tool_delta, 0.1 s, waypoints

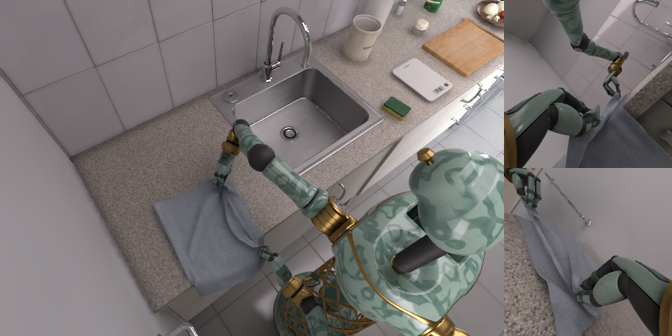R -56 924 491, -16 94 -30, -46 -34 -82, 0, tips 12 31 105, 17 41 105, 4 40 106. L 80 940 272, -58 57 58, 41 82 -40, 0, tips 14 -41 102, 19 -46 107, 4 -31 101. Camera 1867, 4 85 52, 100 -5 0

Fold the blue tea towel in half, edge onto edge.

R500501500500500500500t501515495i500490497m500495498 L499500500500500500500t504472481i495530483m500505496
